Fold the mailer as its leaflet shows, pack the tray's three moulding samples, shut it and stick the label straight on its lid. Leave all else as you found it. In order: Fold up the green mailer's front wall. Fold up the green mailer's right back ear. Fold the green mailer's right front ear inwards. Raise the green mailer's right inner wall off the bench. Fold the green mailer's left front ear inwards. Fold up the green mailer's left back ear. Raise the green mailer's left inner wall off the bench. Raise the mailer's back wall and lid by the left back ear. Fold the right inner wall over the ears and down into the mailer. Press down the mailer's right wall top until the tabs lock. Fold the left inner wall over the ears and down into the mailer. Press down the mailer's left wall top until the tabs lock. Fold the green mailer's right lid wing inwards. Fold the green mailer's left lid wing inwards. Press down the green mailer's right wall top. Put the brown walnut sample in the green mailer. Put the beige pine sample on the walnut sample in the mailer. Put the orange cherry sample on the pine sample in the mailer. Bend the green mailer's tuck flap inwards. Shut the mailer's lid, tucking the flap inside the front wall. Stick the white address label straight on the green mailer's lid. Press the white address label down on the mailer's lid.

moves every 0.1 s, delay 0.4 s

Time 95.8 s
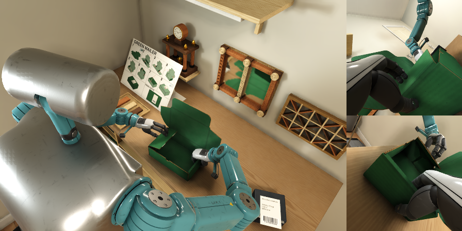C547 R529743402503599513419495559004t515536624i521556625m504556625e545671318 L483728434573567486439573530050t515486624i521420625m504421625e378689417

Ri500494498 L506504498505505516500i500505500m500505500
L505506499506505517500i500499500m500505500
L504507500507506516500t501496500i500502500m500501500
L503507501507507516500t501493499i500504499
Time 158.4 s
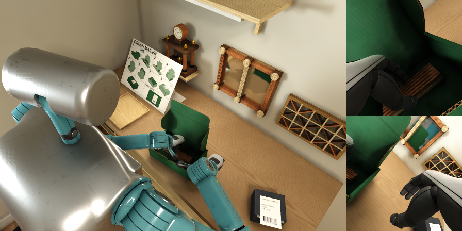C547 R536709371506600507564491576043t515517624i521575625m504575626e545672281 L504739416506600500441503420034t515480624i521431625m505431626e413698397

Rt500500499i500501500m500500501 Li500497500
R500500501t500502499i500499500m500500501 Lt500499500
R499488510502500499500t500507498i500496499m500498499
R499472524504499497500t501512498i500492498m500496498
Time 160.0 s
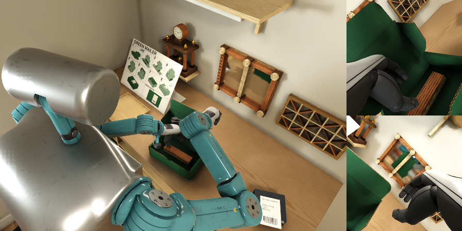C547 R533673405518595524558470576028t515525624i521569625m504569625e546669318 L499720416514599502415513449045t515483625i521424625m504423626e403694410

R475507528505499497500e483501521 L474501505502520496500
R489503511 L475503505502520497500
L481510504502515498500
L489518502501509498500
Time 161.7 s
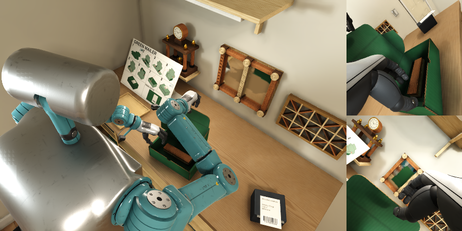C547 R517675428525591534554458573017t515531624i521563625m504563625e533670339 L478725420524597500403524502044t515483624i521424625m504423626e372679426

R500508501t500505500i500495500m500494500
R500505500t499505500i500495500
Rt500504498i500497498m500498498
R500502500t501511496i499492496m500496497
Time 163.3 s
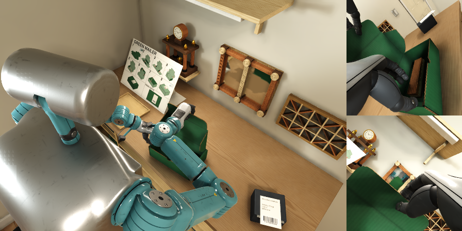C547 R514682423539575554545433560000t516540624i522554625m505554625e533678330 L478725420524597500403524502044t515483624i521424625m504423626e372679426

R497530495514500489500t502513495i500485494m500490496e491509494
R499528497515500488500e489509499
R500526499515500489500t502516493i499487495m500492496
R501525501513500490500
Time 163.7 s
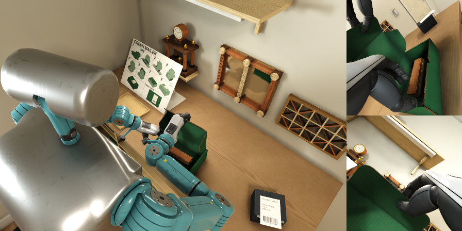C547 R509686418551552569531415541000t515544622i520556626m504556626e530685323 L478725420524597500403524502044t515482624i521424625m504423626e372679426

R502520502509500493500
R501512502504500497500
hold
R501506501
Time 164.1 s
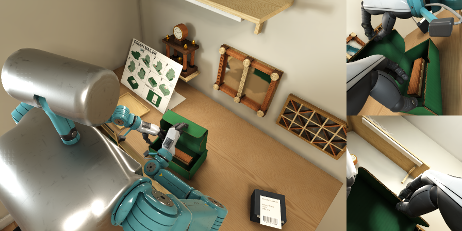C547 R508695417557526578516404521000t515541624i522554625m504555626e525688322 L478725420524597500403524502044t515483624i521424625m504423626e372679426

hold
Lt500502501
hold
Rt502514495i498490497m501493498
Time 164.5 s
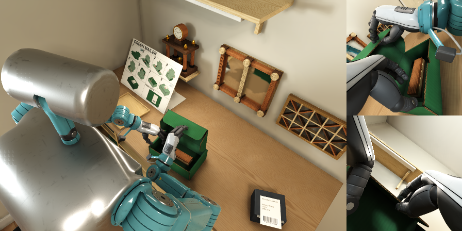C547 R509698417559513580508401511001t515540624i522555626m503557626e522690324 L478725420524597500403524502044t515483624i521424625m504423626e372679426

Rt500505498i499497499m500498499 L500502501
Rt500499500i500500499m500501500 Lt501502500
Rt500498500i501500499
Rt500498500i501500499m500501499
Rt500498500i500501500m500501499 Lt500503500
Rt500494500i500504499m500504499
Rt500489500i500510499m500510499
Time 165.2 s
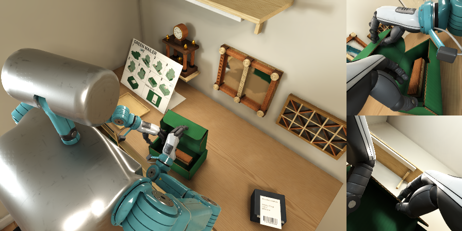C547 R509699417559514580509401511003t515540624i522558626m503559627e521690324 L478725420524597500403524502044t515483625i521424625m504423626e372679426

Rt500484500i498515498m501511498
Rt500482500i498520498m501517498
Rt500481500i498523497m502518498
Rt500483501i498519499m501522498
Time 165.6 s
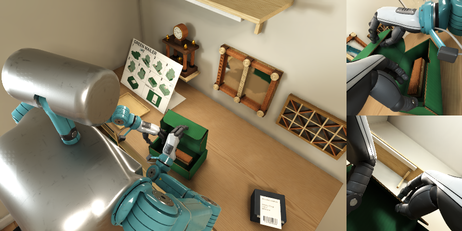C547 R509699417559515580509401512010t515536624i523562626m503562626e521690323 L478725420524597500403524502044t515483625i521424625m504423626e372679426

Rt500489500i500506501m501517498
Ri501497502m500511499
Ri501494502m500499501
Ri500494501m499491502
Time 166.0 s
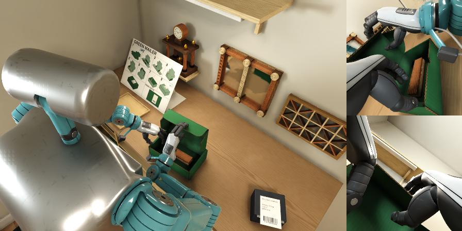C547 R509700417559516579510401512052t515516624i521584624m504583624e521690323 L478725420524597500403524502044t515483624i521424625m504423626e372679426

R501500501499500500500i500495501m499490502
R502493501493500504500i500495501m499493502
R502485501487500509500m500497501
R500479499485500512500 Lt499503500
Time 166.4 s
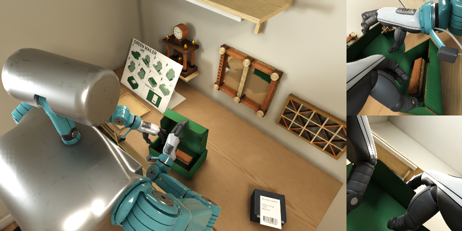C547 R509700417559516579510401513074t515506624i521591625m505599623e521690323 L478725420524597500403524502044t515483624i521424625m504423626e372679426

R498477498484500512500i500499500e514492496
R496475498484500512500i500502499e510492502 Lt499502500
R493474500484500512500e505493507 L497500502
R489475500484500512500e499495513 L485493511
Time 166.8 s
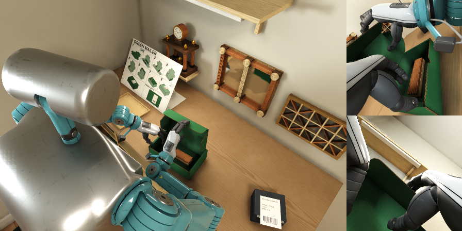C547 R509697417557527577516404522067t515506624i521587626m504589625e525689321 L478725420524597500403524502044t515483624i521424625m504423626e372679426

R487476503484500511500i500501500 L472487523
R490476515484500511500 L471491536t500499500
R494477529484500512500 L480500545500502500500
R497480536484500512500 L499506550499507501500
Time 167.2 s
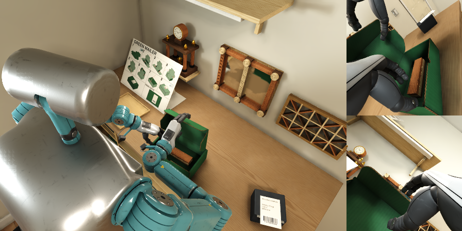C547 R507688416550554568532416543067t515506624i521587625m504589625e529686322 L478725420524597500403524502045t515483624i521424625m504423626e371679426

R497485536484500512500e485478541 L517507551499511503500
R499496534484500512500 L530506547499515503500t500499500
R500506531484499512500e490478528 L536505540499517502500
R497515518485499512500e498479519 L541507529499517502500
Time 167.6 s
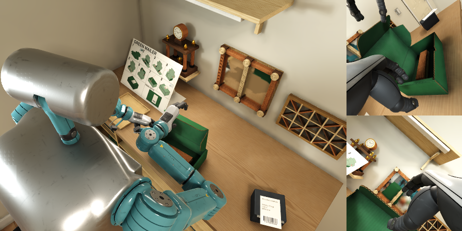C547 R503679421539576553545435561067t515505624i521588625m504589625e524682334 L468722434524597499403524503046t515484624i521424625m504423626e363667432

R495520505486500511500e504482512 L544510517500516503500
R494522496488500509500e506488505 L545513496500516503500
R494521492491500507500e507494501 L543515479500516503500
R493519490495500504500e505501497 L536516466500512502500
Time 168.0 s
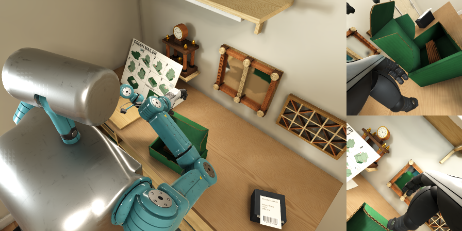C547 R502677435524591532554460574067t515505624i521588625m504589625e518673349 L478725453520598493405521522045t515483624i521424625m504423626e382667438

R492518489 L528514461500507502500
R492518489 L515509473500503501500
R491519488 L505504489500501500500
R492518489t500499501
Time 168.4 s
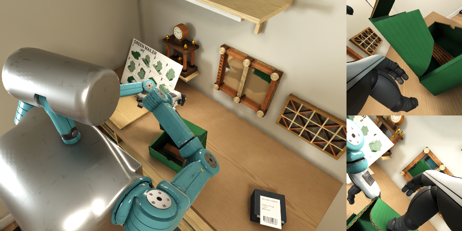C547 R499685435511598516558481579067t515506624i521588625m504589625e520668352 L496729453514598488412518544045t515483624i521424625m504423626e412668436

R492518490
R494518491
R494520490
R494523490t501500500
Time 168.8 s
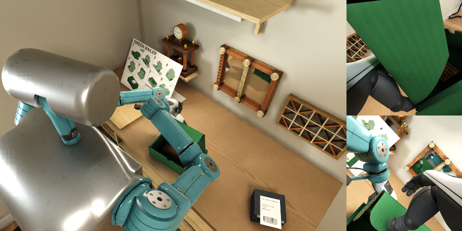C547 R495693430510598514558483580067t515506624i521588625m504589625e521671349 L504733442512598486415517550045t515483624i521424625m504423626e419670432

R493527491 L500500500
R495530493e498510490
R497530495t500502500
R499528498501500499500t501503500
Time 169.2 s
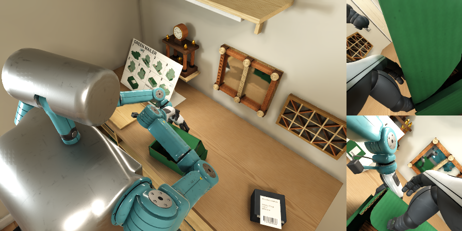C547 R492700426510599514558483580068t515505625i521588625m504589625e520676345 L504733442512598487415517550045t515483624i521424625m504423626e419670432

R500526499502500498500t501504500
R500521498503500498500t501505500 Lt501500500
R498516497504500497500t500505500
R496514494504500497500t500504500i500496500m500498500
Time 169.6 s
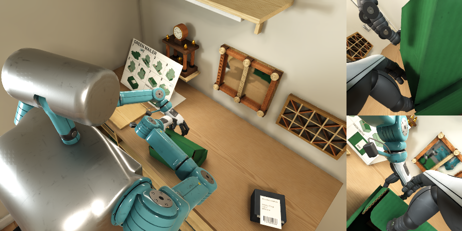C547 R490711422510599514558483580071t515502625i521588625m504589625e519680341 L504733442512598487415517550044t515483624i521424625m504423626e419670432

R494513492503500498500t500507500i500493500m500496500
R493511489498500501500t500511501i500490501m500494500
R491510487493500505500t500512501i500488501m500492500 Lt501500500
R493510489489500508500i500487501m500491500e499500501
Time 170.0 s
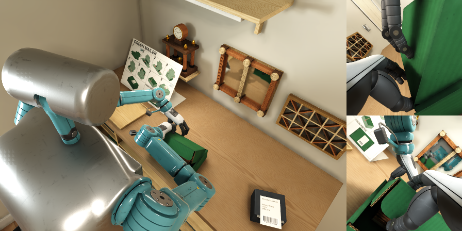C547 R489719421513598518557478579072t516503624i521590625m504591625e517684338 L504733442512598487415517550044t514483624i521424625m504423626e419670432

R495510493487500510500t500503500i500494500m500495500e499497504
R497510496486500510500i500496500m500496500
R498509498486500510500t500505500
R499509499488500509500t500509500i500494500
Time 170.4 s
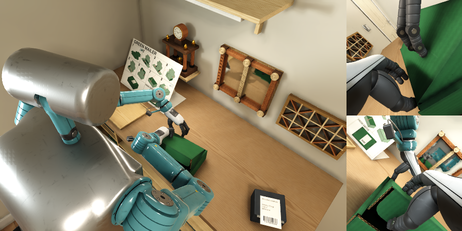C547 R486722418513597518557478579068t515506625i521589625m504590625e516686335 L504733442512598486415517550045t515483624i521424625m504423626e419670432

R500508500490500507500t501512500i500493500
Rm500495500
Rt500495500i500504500m500501501
Ri500505500
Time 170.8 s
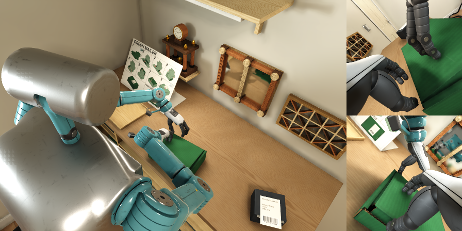C547 R485725415501600502559498581074t515502624i521589625m504593625e516685337 L504733442512598487415517550045t515483624i521424625m504423626e419670432

Ri500506500
Rm500502501
Rm500502500
hold
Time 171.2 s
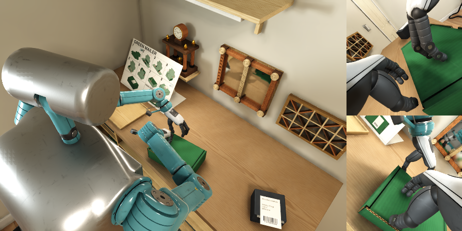C547 R484727415495600494559508580058t516512625i521584625m504586625e515684339 L504733442512598487415517550045t515483624i521424625m504423626e419670432

R503494499500499501500t500504500i500495500m500495500 L497495506501499500500t500495500i500505500m500506500
R509477497501498501500t500510500i500489500m500489500 L490485518501495501500
R521468493504496502500t500511500i500488500m500488500 L479477527501491501500t500495500i500505500m500506500
R536475485507492503500t500510500i500488500m500489500e541494470 L466477527501487501500t500496500i500504500m500504500
R547485478510490503500t500509500i500495500m500495500e549493452 L456480518502485502500i500502500m500502500
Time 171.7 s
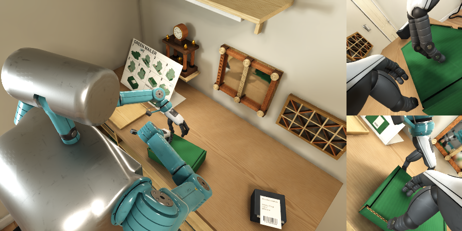C547 R484726415495600494559508580067t515506625i521589625m504587625e515684338 L504733442512598487415517550045t515483624i521424625m504423626e419670432

R552489474511489503500t500503500i500495500m500496500 L453479506502484502500t500492499i500505499m500503499
R551490473511489503500t500503500 L454478493502484502500t500499500i500501500m500501500
R550492471511490502500t500503499i500497500 L456478480502484502500
R550492470512491501500t500502500i500499500 L459478472501484502500m500499500
